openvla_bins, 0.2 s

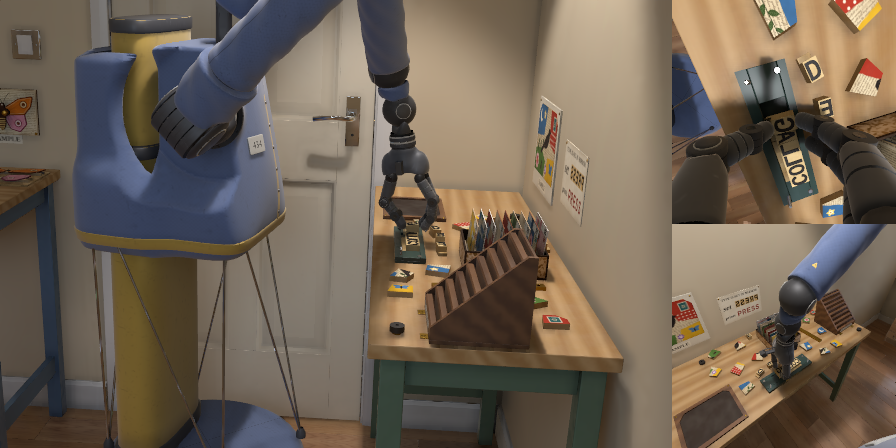R 176 -8 1973, 12 95 28, 92 0 -40, 32, tips 0 -24 177, 15 22 179, -15 38 178. Base. Camera 1414, 3 -96 -28

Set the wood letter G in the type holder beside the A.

127 132 129 128 128 128 28 128 128 128 128 128 128 128 128 128 128 128 128
